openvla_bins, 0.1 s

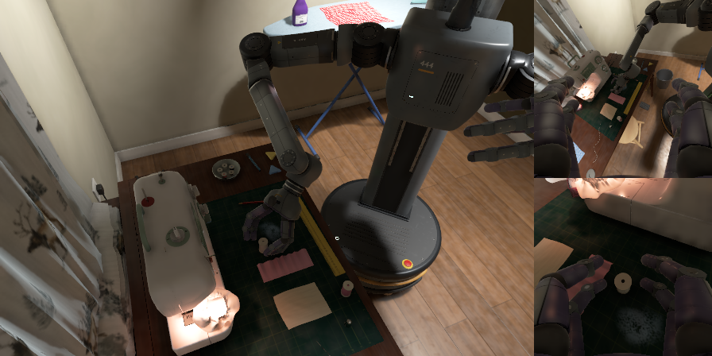R -18 195 1066, -50 86 11, -75 -49 45, 60, tips 22 -40 176, 22 40 176, -22 40 176, -22 -39 176. L 403 -89 650, -74 4 68, 62 -36 70, 151, tips 22 88 176, 22 -88 176, -22 -88 176, -22 88 176. Camera 971, -1 -67 -74

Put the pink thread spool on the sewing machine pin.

128 126 126 128 128 128 102 128 128 128 128 128 128 128 128 128 128 128 128 128 128 128 128 128 128 255 128 128 128 128 128 128 128 128 128 128 128 128
